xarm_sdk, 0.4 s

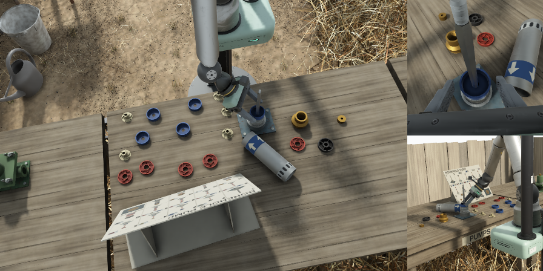R 515 28 91, 36 61 -71, 87 -50 0, 70. Base. Camera 1102 -170 1124, -45 1 -89, 17 98 -8
arm.set_servo_cartesian([515.5, 27.8, 91.5, 179.7, -44.9, 60.1])
arm.set_gripper_position(537)
base.move(0.0, 0.0, 0.0)

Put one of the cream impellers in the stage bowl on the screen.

arm.set_servo_cartesian([514.7, -38.7, 88.2, 179.8, -44.9, 60.1])
arm.set_gripper_position(313)
base.move(0.0, 0.1, 0.0)
